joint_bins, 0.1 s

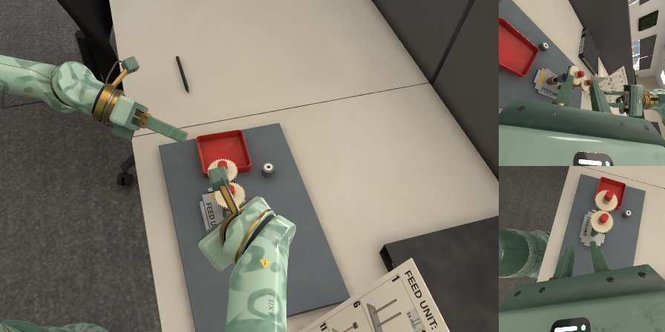R joints 49 32 -79 81 -114 50 -72, 450 -68 200, 10 57 -82, 98 8 18, 31. L joints 17 34 -46 81 -66 18 -39, 484 132 208, 63 -69 -35, -25 -61 75, 32. Torso joints 504. Camera 264 -371 866, 35 46 -81, 82 -57 3

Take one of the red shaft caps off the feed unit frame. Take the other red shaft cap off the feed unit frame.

122 129 134 131 123 120 148 72 141 127 121 119 119 147 105 73 128
